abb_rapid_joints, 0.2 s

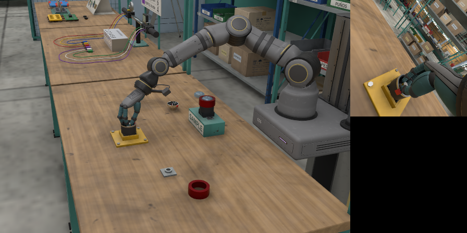R joints 51 62 53 76 -34 25 -24, 643 -111 59, 11 1 -99, 94 32 11, 6, tips 13 29 104, 20 47 105, 5 48 105. Torso joints 574. Base. Camera 887 1089 653, -29 -86 -42, -95 32 2
MoveAbsJ [50.8,62.0,53.1,75.9,-34.2,24.6,-24.3], vmax, fine, tool0;
g_MoveTo 5.9;
Set_thumb [12.8,28.8,104.3];
Set_index [20.1,46.9,105.3];
Set_middle [5.0,47.7,105.0];
Set_torso [573.7];
Set_base [0.0,0.0,0.0];

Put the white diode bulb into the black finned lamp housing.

MoveAbsJ [50.8,61.9,53.1,75.9,-34.1,24.7,-24.3], vmax, fine, tool0;
g_MoveTo 8.6;
Set_thumb [12.8,27.4,104.2];
Set_index [20.1,49.4,105.2];
Set_middle [5.0,50.2,105.0];
Set_base [0.1,-0.1,0.0];
